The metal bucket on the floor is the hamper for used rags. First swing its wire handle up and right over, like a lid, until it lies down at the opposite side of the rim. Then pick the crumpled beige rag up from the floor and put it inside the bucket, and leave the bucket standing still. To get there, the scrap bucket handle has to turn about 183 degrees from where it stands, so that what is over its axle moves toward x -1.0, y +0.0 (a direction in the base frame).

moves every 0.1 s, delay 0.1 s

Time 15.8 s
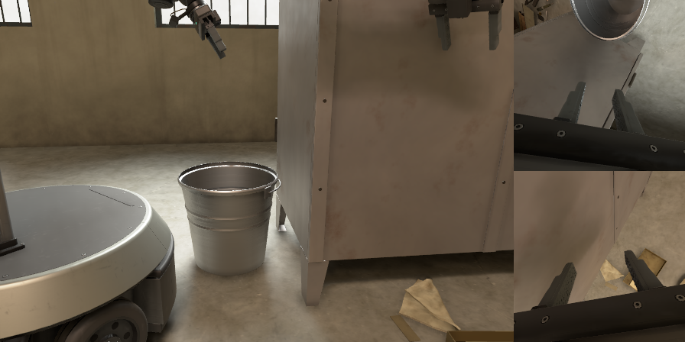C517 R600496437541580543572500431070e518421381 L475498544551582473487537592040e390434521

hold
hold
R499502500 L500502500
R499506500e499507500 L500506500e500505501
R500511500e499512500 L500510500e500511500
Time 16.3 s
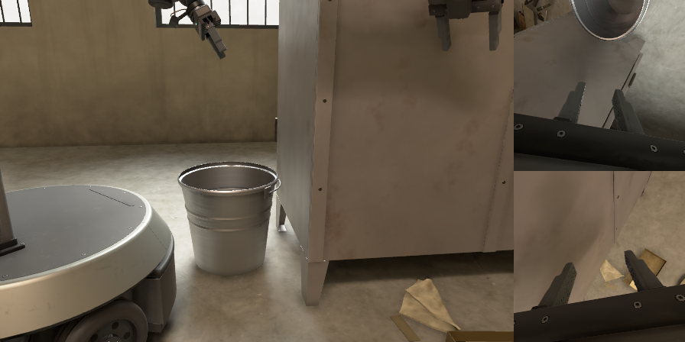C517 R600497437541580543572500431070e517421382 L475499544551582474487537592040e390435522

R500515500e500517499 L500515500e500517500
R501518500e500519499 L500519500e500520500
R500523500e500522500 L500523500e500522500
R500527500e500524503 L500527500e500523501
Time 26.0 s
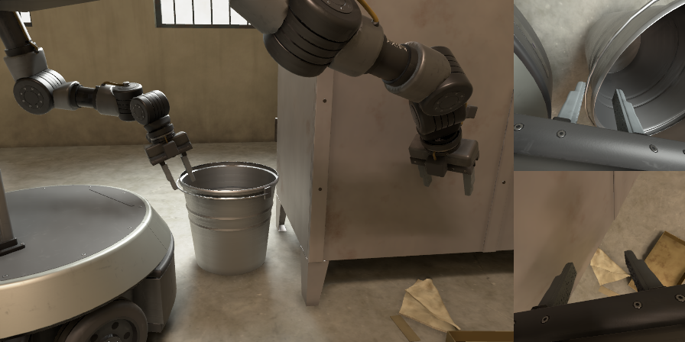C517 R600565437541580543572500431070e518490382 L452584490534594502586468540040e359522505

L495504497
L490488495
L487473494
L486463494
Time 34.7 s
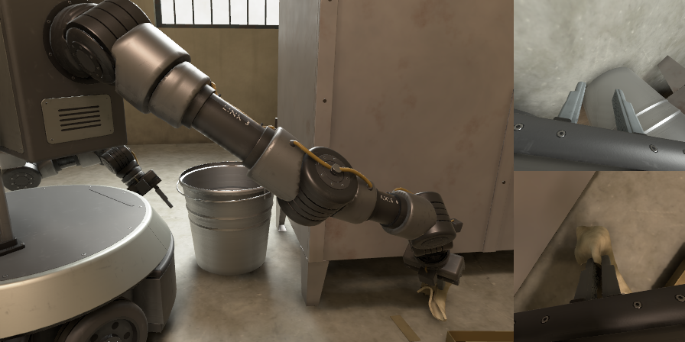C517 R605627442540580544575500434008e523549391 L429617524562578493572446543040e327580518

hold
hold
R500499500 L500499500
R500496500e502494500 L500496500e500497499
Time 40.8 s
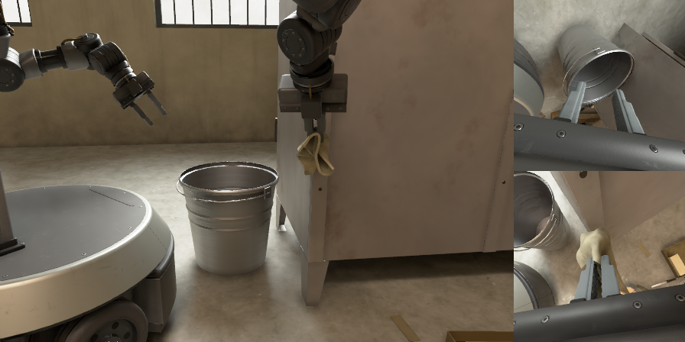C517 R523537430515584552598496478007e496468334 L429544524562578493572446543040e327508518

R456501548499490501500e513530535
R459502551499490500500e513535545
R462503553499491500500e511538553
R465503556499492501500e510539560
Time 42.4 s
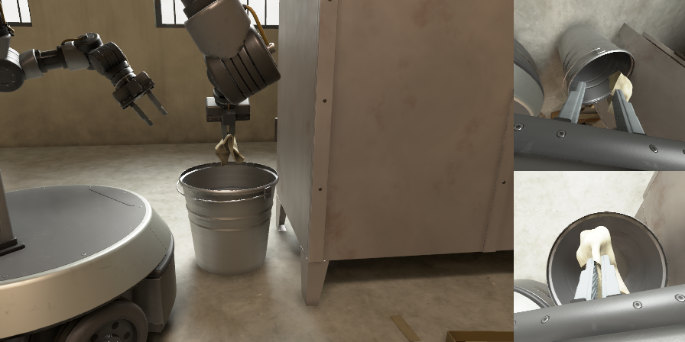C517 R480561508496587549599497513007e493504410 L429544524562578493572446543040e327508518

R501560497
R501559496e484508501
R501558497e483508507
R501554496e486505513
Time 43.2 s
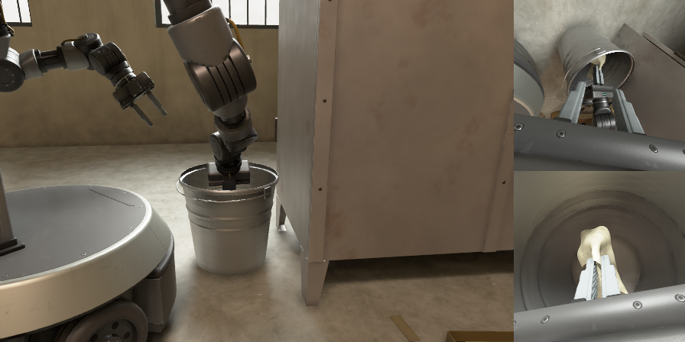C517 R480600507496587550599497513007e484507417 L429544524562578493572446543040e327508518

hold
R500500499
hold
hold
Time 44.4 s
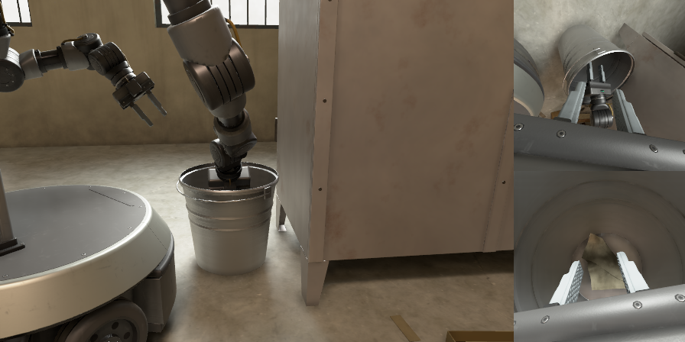C517 R480601507496587550599497513050e485507418 L429544524562578493572446543040e327508518

R501465500
R500458500
R500452500
R500450500e515494486
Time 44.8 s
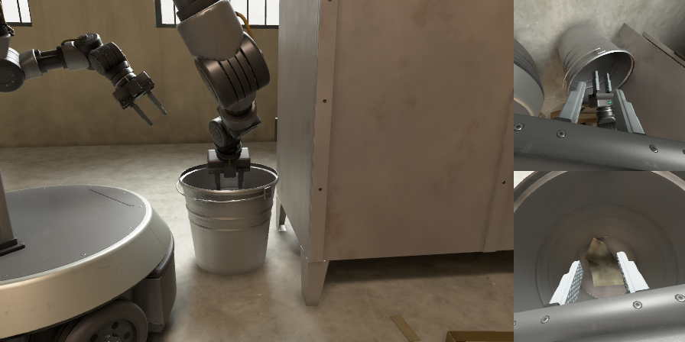C517 R480585507496587550599497513050e492505411 L429544524562578493572446543040e327508518

R501448500e513494490
R500451500
R501454501
R501462501
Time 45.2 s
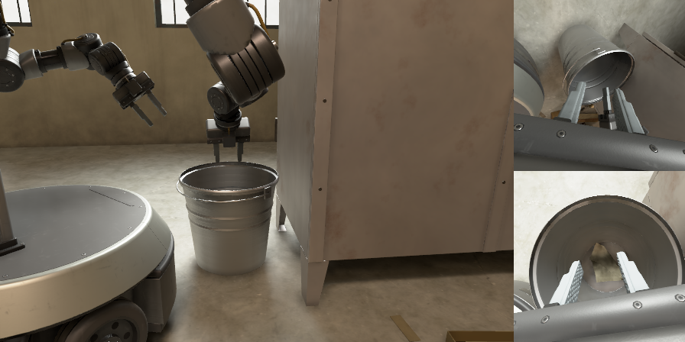C517 R480565507496587550599497513050e497502408 L429544524562578493572446543040e327508518

R500469500
R500479500
R500490500
hold
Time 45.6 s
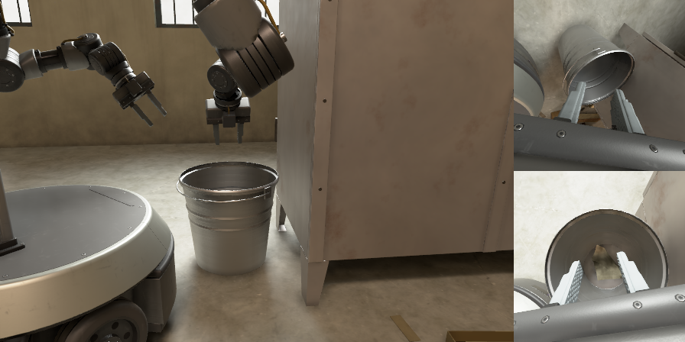C517 R481556507496587550599497513050e499500409 L429544524562578493572446543040e327508518

hold
hold
hold
hold
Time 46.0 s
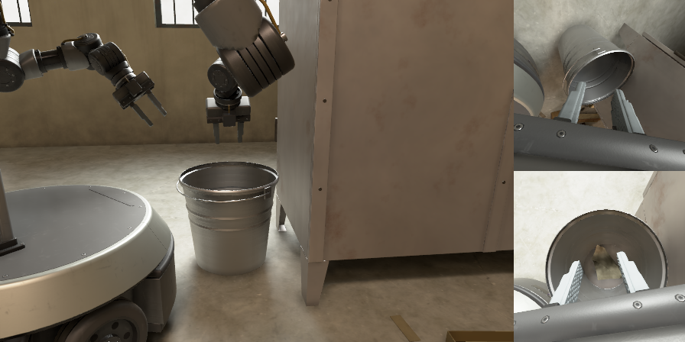C517 R481556507496587550599497513050e499500410 L429544524562578493572446543040e327508518

hold
hold
hold
hold
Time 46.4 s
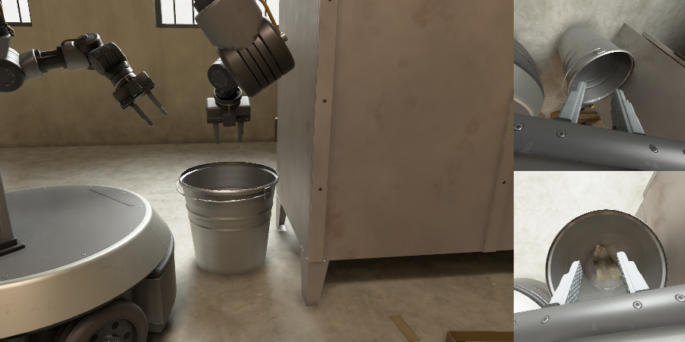C517 R481556507496587550599497513050e499500410 L429544524562578493572446543040e327508518

done
